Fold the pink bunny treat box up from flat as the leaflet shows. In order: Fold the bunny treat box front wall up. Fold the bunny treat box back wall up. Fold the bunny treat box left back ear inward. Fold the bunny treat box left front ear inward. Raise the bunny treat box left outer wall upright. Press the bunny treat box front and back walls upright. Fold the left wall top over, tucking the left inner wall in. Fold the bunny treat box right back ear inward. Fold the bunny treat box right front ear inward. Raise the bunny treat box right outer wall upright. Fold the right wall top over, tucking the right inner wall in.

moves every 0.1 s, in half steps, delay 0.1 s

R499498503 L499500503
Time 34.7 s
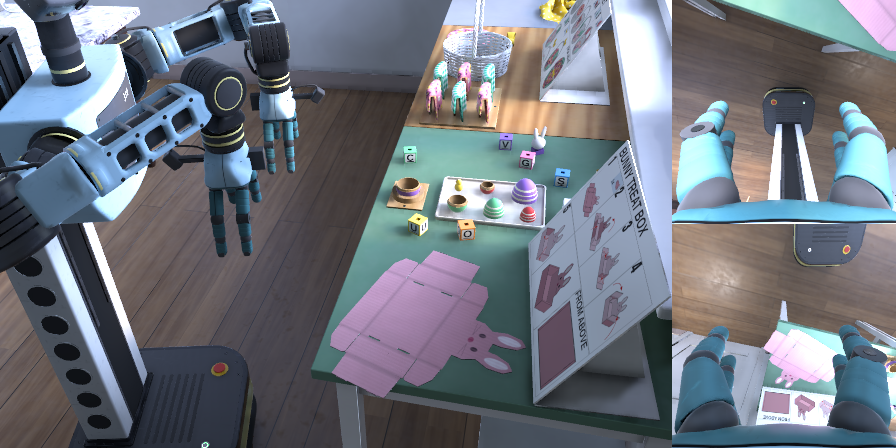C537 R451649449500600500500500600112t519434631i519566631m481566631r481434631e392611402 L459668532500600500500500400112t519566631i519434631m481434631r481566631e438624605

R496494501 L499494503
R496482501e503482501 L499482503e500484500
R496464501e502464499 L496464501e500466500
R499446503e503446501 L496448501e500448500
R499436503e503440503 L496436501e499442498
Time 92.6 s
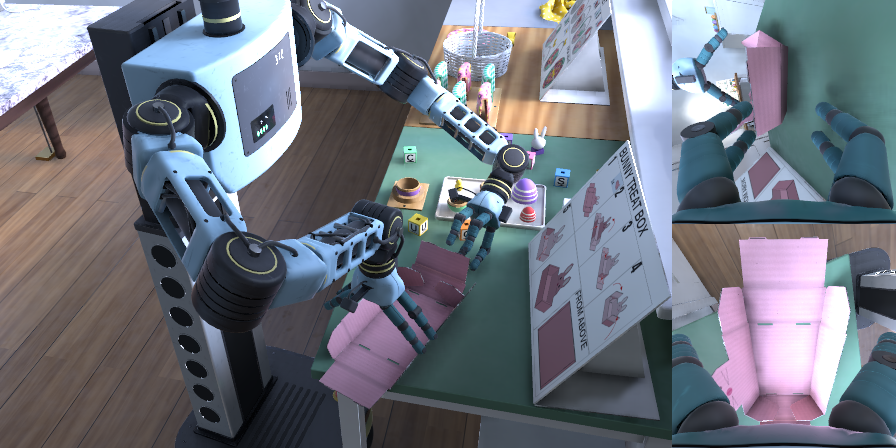C537 R502711450499600500419499559112t519405613i519595613m481593614r481405613e460629392 L546715503447544427526590536065t519541631i519459631m481459631r481540631e521656584

R494570497
R496562496
R497538497
hold
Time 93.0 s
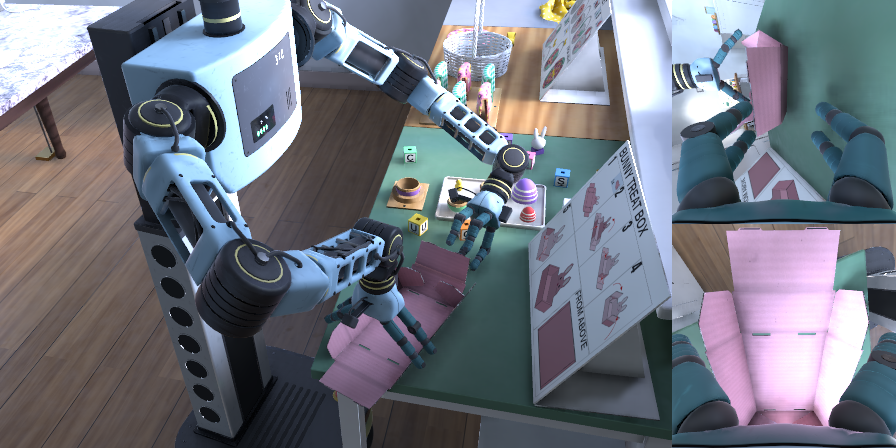C537 R501720450499600500419499559112t519405613i519595612m481593614r481405612e460634394 L546715503447544427526590536065t519541631i519459631m481459631r481540631e521656584

hold
hold
Rm500501499r500501501
hold
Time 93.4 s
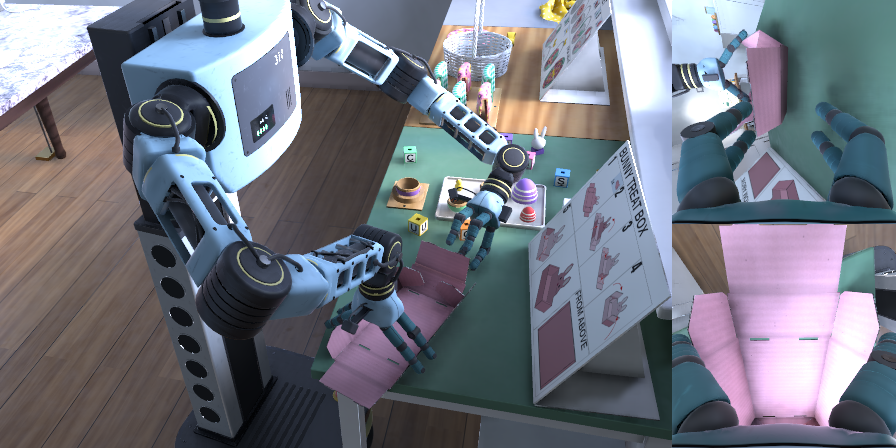C537 R501722450499600500419499559112t519406613i519595612m481594613r481405612e460635394 L546715503447544427526590536065t519541631i519459631m481459631r481540631e521656584

Rt500507505i500493505m500501500r500508506e507492502 Lt500494500i500506500m500506500r500494500
R497498500t500513508i500486509r500514509 L499500501t500488500i500512500m500512500r500488500
R499496501t500510507m500499501r500502502 L499502501t500488500i500512500m500512500r500488500
R497494503t500498499i500498503m500493506r500502502 L500504503t500488500i500512500m500512500r500488500
R499496501i500502500r500500501 L500504503t500488500i500512500m500512500r500488500
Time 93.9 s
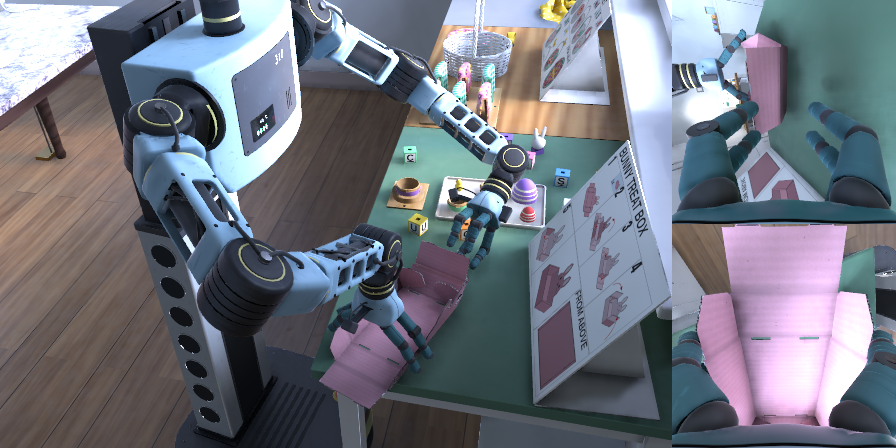C537 R501721450500600500419500559112t519415619i519586619m481595612r481412618e461633394 L546715503447544427526590536047t519531631i519468631m481467631r481532631e521656584

R499494501t500502501i500496503m500487509r500511507 Lt500490500i500512500m500512500r500489500
R499492501t500506504i500492504r500510506 Lt500496499i500507498m500507498r500493498
R497492500 Lt500497500i500504500m500504500r500496500
R497492500t500503502i500496502m500495503 Lt500496499i500506498m500506498r500494498
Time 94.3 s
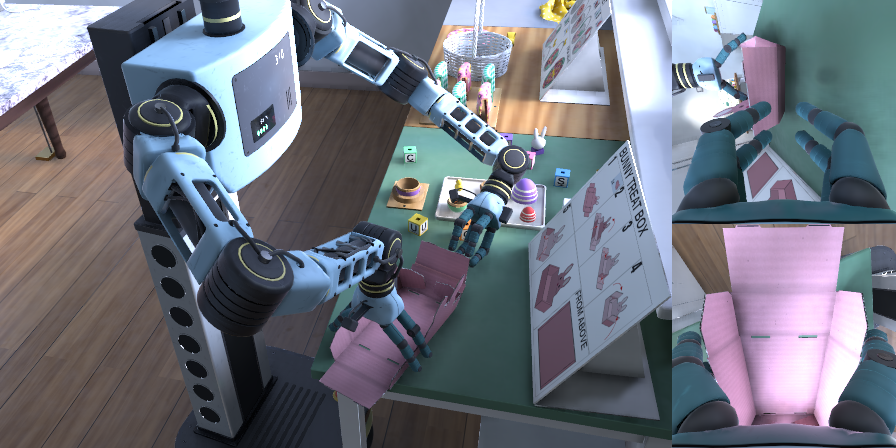C537 R501721450500600500419500559112t519414619i519584621m481585620r481415620e461633394 L547716503447544427526590536023t519519631i519480631m481480631r481520631e521656583

R499492499t500503501i500497501m500496502r500504502 Lt500490497i500513496m500513496r500487496
R500492500t500504502i500496502m500495503r500505503 Lt500498499i500503499m500503499r500497499
Rt500505502i500495502m500494503r500506503 Lt500503501i500497501m500498501r500503501
Rt500506503i500493503m500492504r500508504 Lt500505502m500494503
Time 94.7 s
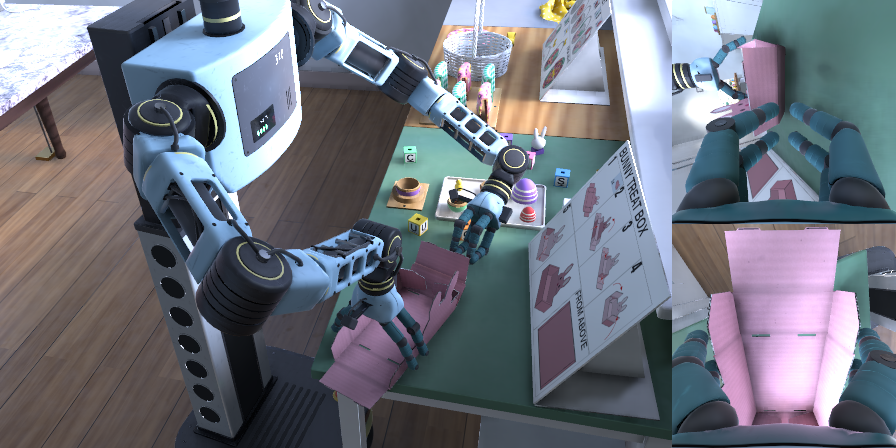C537 R501719450499600500419499559112t519418622i519579623m481580623r481420623e461632394 L547716503447544427526590536008t519513629i519488628m481488628r481512628e520656583

Rt500508504i500492504m500491504r500509504 Lr500505502
Ri500493504m500492504r500508504 Li500498501
Rt500505503i500493504m500492504r500508504 Lr500501501
Rt500505503i500493504m500492504r500508504
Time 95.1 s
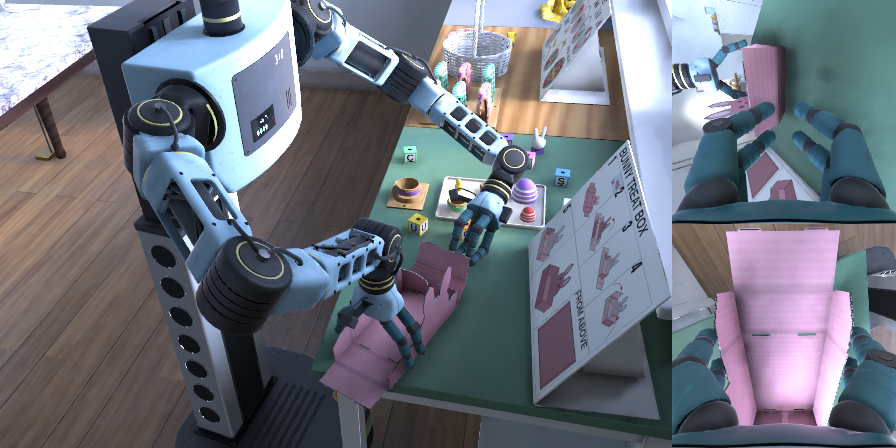C537 R501719450499600500419499559112t519426626i519572627m481573626r481427626e461632394 L546716503447544427526590536019t519518631i519482630m481482631r481518631e520656583

Rt500506503i500491504m500490504r500509504
Rt500511505i500486505m500485506r500515506
R497504500t500511505i500485505m500484506r500516506
R497502500t500515504i500482504m500479505r500521505
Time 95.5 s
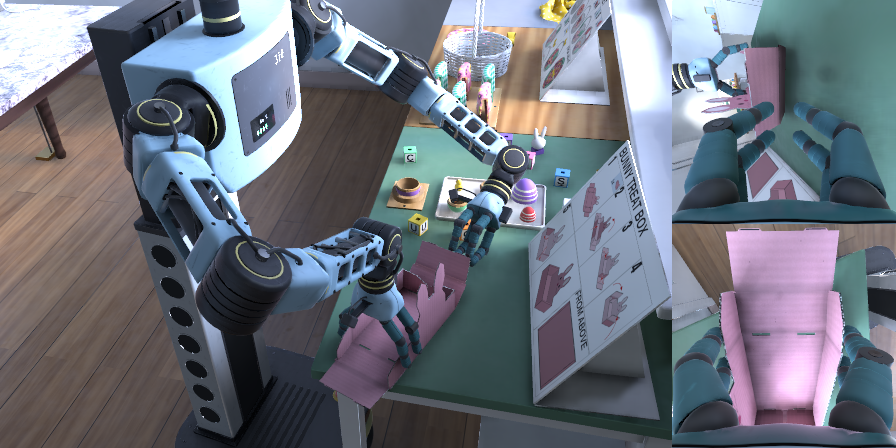C537 R501719450500600500419499559112t519433629i519564631m481567629r481433629e461632394 L546716503447544427526590536020t519518631i519482631m481482631r481518631e521656583

R497502500i500485503m500476505r500524505
R497500500i500488502m500474505r500527506 L497498500
R499496501t500506501i500491501m500474505 L496498498
Rt500505501i500492501 L494498497
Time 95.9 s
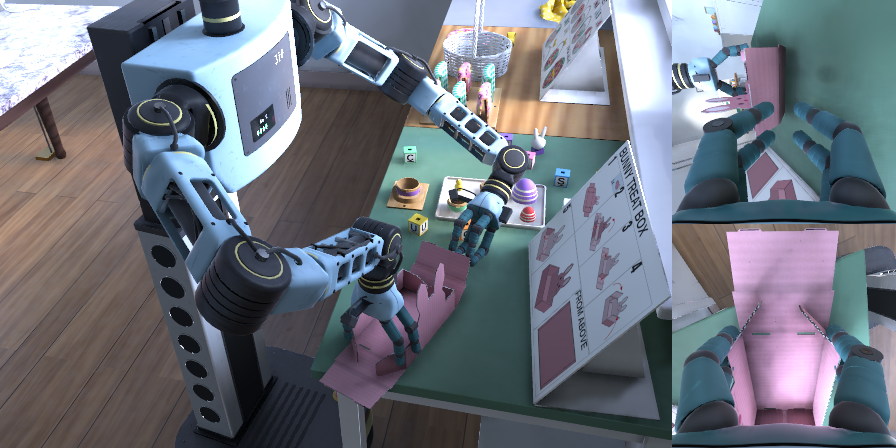C537 R501719450500600500419499559090t519445633i519552634m481566630r481434630e461632393 L546716503447544427526590536020t519518631i519482631m481482631r481518631e521656583

R499498501t500505501i500492501m500472505r500528505 L493498496
R497502500t500505501i500492501m500471505r500530505 L493498493
Rt500506501i500492501m500469505r500531505 L493498493
Rm500468505r500532505 L493500493
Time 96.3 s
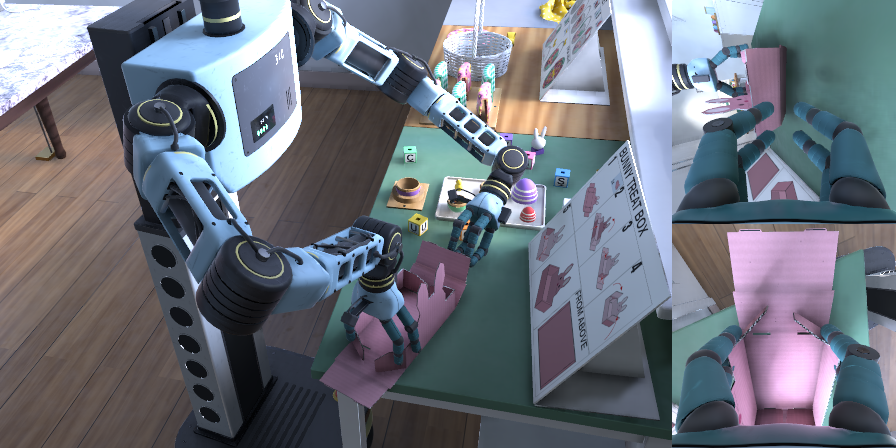C537 R501718450499600500419499559082t519448633i519546635m481565630r481435630e461632394 L546716502447544427526590536020t519518631i519482631m481482631r481518631e520656584

Ri500495500 L493500496
L494500497
Ri500497500m500467505 L496498498
Rr500533505
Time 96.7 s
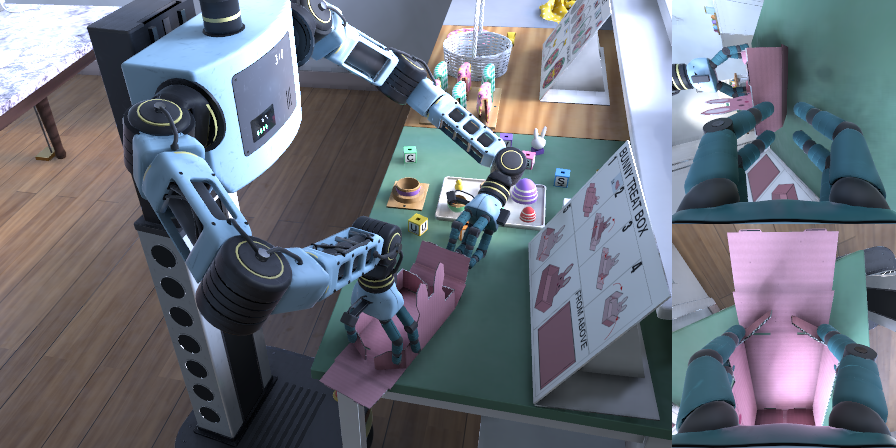C537 R501718450500600500419500559076t519451634i519543635m481565630r481435630e461632394 L545716502447544427526590536020t519518631i519482631m481482631r481518631e520656583

L499498499
hold
Rt500501500m500466505
L494504497501500499500
Rr500534505 L486520486506500494500
Ri500498500 L474534470512500492500
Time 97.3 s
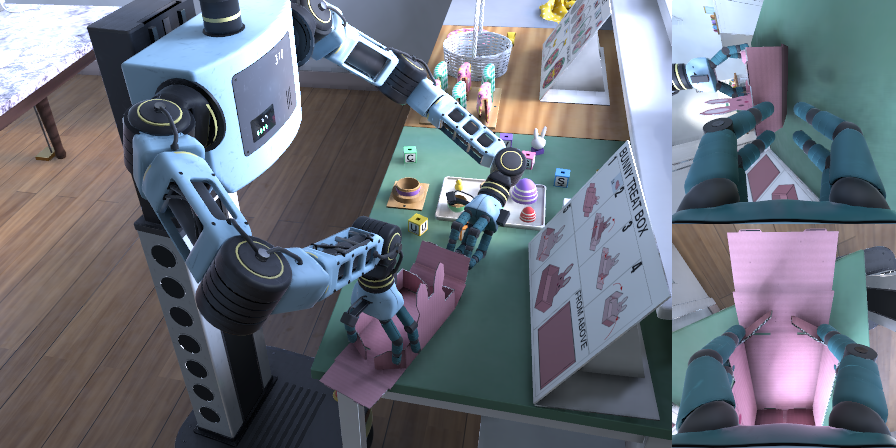C537 R501718450500600500419500559076t519451634i519543635m481565630r481435630e461632394 L545716501447545428526589536020t519518631i519482631m481482631r481518631e520656583

Rm500465505 L460526452513500490500
L452504441513500490500
Rr500535505 L456482445510500490500
L466470455509500492500
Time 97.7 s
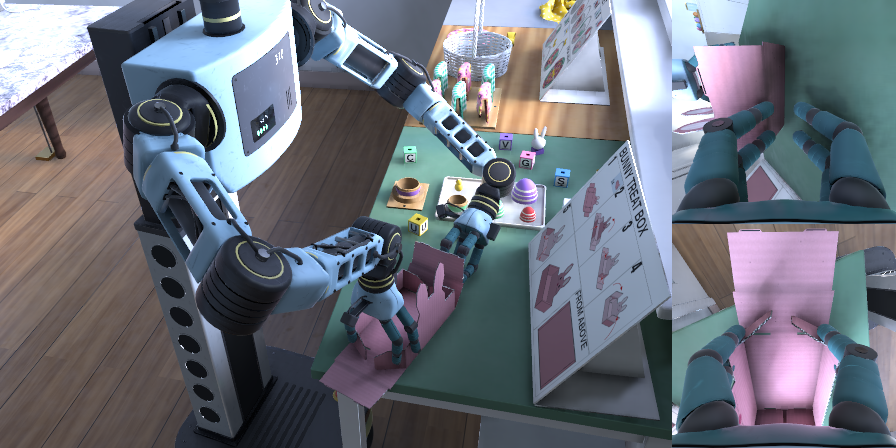C537 R501718450500600500419500559076t519451634i519543635m481565630r481435630e461632394 L538720493450553431531585543020t519518631i519482631m481483631r481518631e520658582

Rm500464505 L473466465509500492500m500499500
L475470471512500492500e516480502
Rr500536505 L478480474520500486500e523474498
L481490477527500479500
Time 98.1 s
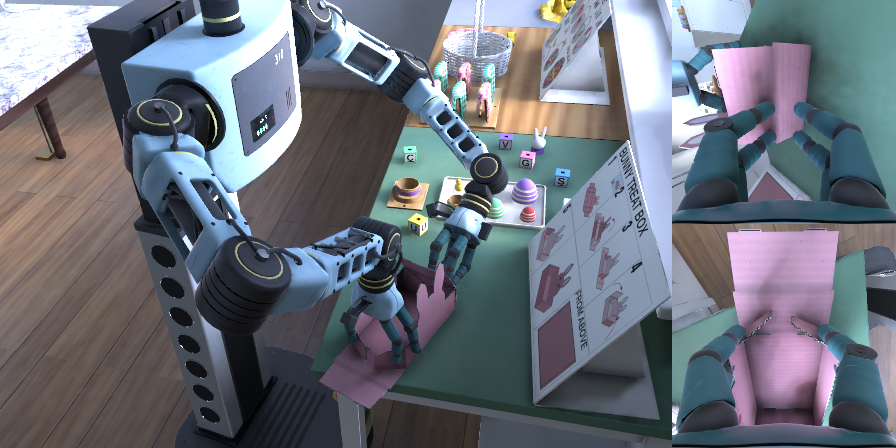C537 R501718450500600500419500559076t519451634i519543635m481565630r481435630e461632393 L534715487453560435535580548019t519518631i519483631m481484631r481518631e521656583

Rm500463505 L482496478535500475500m500497501
L483498480535500473500
L486500486533498471500m500497501
Rr500537505 L489500488530496468500
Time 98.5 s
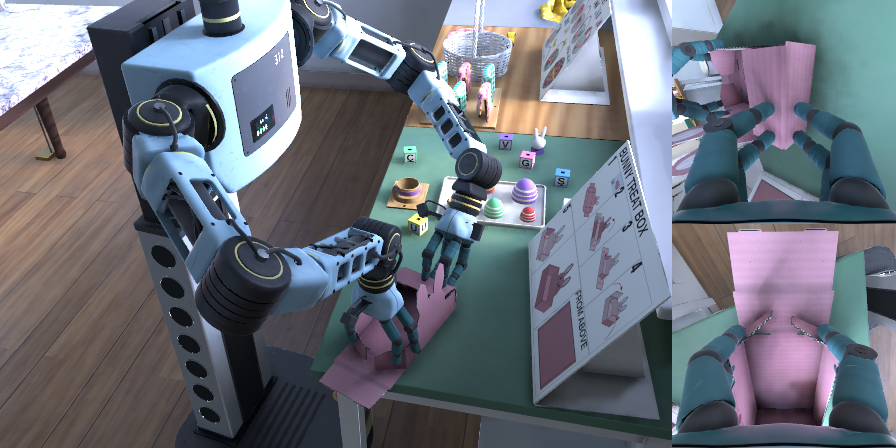C537 R501718450500600500419500559076t519451634i519543635m481565630r481435630e461632393 L531715483463577449546564562019t519518631i519482631m481482631r481518631e526651581

L490502493529494467500
L492502494528494465500i500499501
L494504497524492461500m500501500
Ri500497500 L493504498517492457500
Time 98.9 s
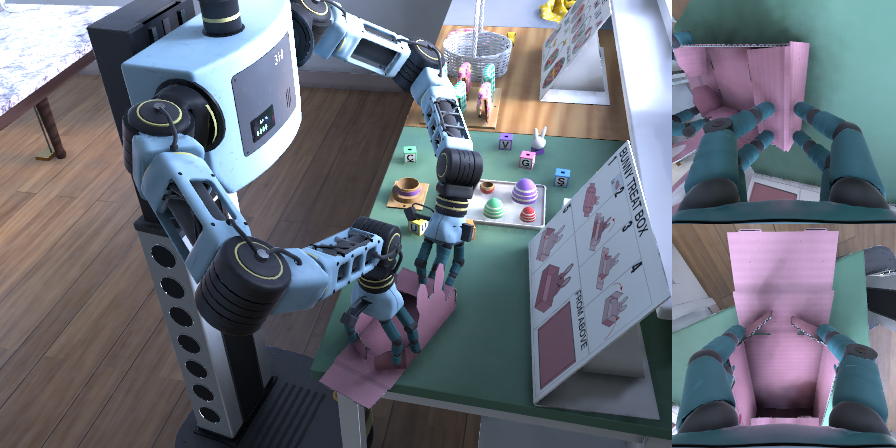C537 R501718450500600500419500559076t519451634i519543635m481565630r481435630e461632393 L530715482481591462554542573019t519518631i519482631m481480631r481518631e529648577

L493504498512490455500
L492504497508490459500
L493502498505494470500
hold
